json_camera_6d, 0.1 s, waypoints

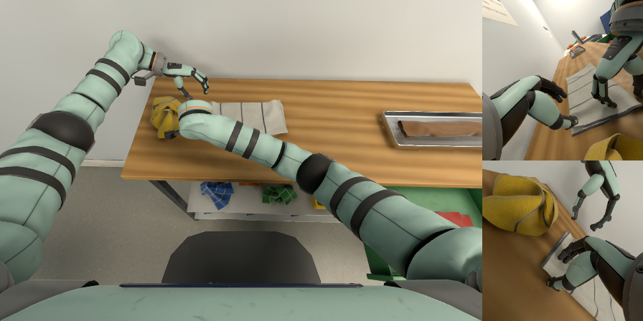R -116 -100 611, -1 42 91, -5 -90 42, 39, tips 12 11 105, 18 62 105, 3 65 105. L -140 -215 604, 36 58 73, -92 36 17, 40, tips 12 -13 104, 18 -65 105, 3 -66 105. Base. Head 0 55. Camera 1356, 0 -47 -88
{"right": {"position": [-0.116, -0.100, 0.611], "rotation": [-0.999, 0.041, -0.028, -0.050, -0.904, 0.424], "gripper": 0.039, "thumb": [0.012, 0.011, 0.105], "index": [0.018, 0.062, 0.105], "middle": [0.003, 0.065, 0.105]}, "left": {"position": [-0.140, -0.215, 0.604], "rotation": [0.164, 0.733, -0.660, -0.918, 0.358, 0.169], "gripper": 0.040, "thumb": [0.012, -0.013, 0.104], "index": [0.018, -0.065, 0.105], "middle": [0.003, -0.066, 0.105]}, "base": [0.000, 0.000, 0.000], "head": [0.001, 0.959]}

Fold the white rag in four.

{"right": {"position": [-0.116, -0.103, 0.617], "rotation": [-0.999, 0.041, -0.026, -0.048, -0.911, 0.409], "gripper": 0.014, "thumb": [0.014, 0.031, 0.102], "index": [0.018, 0.052, 0.103], "middle": [0.003, 0.058, 0.104]}, "left": {"position": [-0.140, -0.216, 0.605], "rotation": [0.168, 0.732, -0.660, -0.919, 0.358, 0.164], "gripper": 0.040, "thumb": [0.013, -0.014, 0.104], "index": [0.018, -0.065, 0.105], "middle": [0.003, -0.065, 0.105]}, "base": [0.000, 0.001, 0.000], "head": [-0.001, 0.959]}
